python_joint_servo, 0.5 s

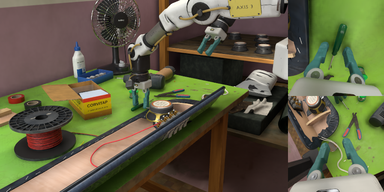R joints 41 46 47 117 23 19 -98, 465 -59 183, 22 60 -76, 94 -34 0, 29. L joints 7 86 21 44 -27 54 101, 601 166 15, 0 0 -100, 100 0 0, 32. Torso joints 732. Camera -52 956 423, 59 -73 -35, -78 -62 -3
right.servo_j([0.724, 0.800, 0.825, 2.048, 0.393, 0.329, -1.713])
right.gripper.move(0.029)
left.servo_j([0.130, 1.498, 0.370, 0.766, -0.466, 0.935, 1.761])
left.gripper.move(0.032)
torso.move(0.732)

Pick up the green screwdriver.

right.servo_j([0.724, 0.798, 0.826, 2.048, 0.393, 0.330, -1.712])
left.servo_j([0.130, 1.501, 0.368, 0.769, -0.467, 0.928, 1.763])
left.gripper.move(0.000)
